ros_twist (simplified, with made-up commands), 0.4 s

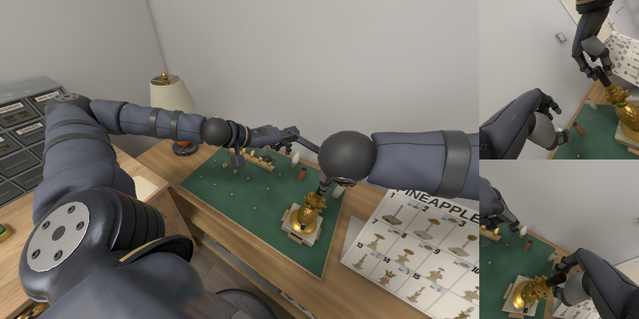R 457 44 253, 4 0 -100, 99 -13 4, 17, tips 10 31 124, 25 62 126, 6 64 126, -10 43 56, -22 42 51. L 488 193 246, 41 -29 -87, -70 50 -50, 20, tips 15 -23 124, 15 -71 125, 7 -44 74, -10 -40 66, -21 -39 59. Base. Camera 113 51 612, 55 44 -71, 63 -78 0

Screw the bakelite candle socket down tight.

right_twist: {linear: {x: 0.000, y: 0.000, z: 0.000}, angular: {x: 0.00, y: 0.00, z: 0.00}}
right_gripper: {position: 0.032}
right_thumb: {thumb_x: 0.007, thumb_y: -0.014, thumb_z: 0.000}
right_index: {index_x: -0.002, index_y: 0.019, index_z: -0.003}
right_middle: {middle_x: 0.000, middle_y: 0.014, middle_z: -0.001}
right_ring: {ring_x: 0.001, ring_y: -0.006, ring_z: 0.019}
right_little: {little_x: 0.001, little_y: -0.006, little_z: 0.015}
left_twist: {linear: {x: 0.000, y: 0.000, z: 0.000}, angular: {x: 0.00, y: 0.00, z: 0.00}}
left_gripper: {position: 0.020}
left_thumb: {thumb_x: 0.000, thumb_y: 0.000, thumb_z: 0.000}
left_index: {index_x: 0.000, index_y: 0.000, index_z: 0.000}
left_middle: {middle_x: 0.000, middle_y: 0.000, middle_z: 0.000}
left_ring: {ring_x: 0.000, ring_y: 0.000, ring_z: 0.000}
left_little: {little_x: 0.000, little_y: 0.000, little_z: 0.000}
cmd_vel: {linear: {x: 0.000, y: 0.000}, angular: {z: 0.000}}
